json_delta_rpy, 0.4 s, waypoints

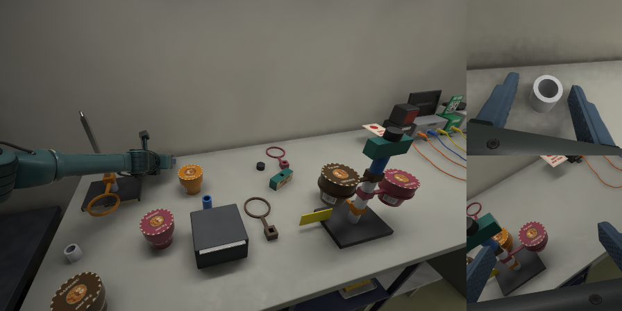R 474 -351 1202, 82 6 -57, 8 -100 0, 110. L 683 429 871, 81 14 -57, 18 -98 1, 54. Base. Head 14 34. Camera 115 22 1342, 80 20 -57, 25 -97 0

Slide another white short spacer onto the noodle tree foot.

{"left": {"position": {"x": 0.1, "y": -0.1, "z": 0.1}, "grip": 0.03}, "base": {"forward": 0.0, "left": -0.2, "turn_left": 0.0}}
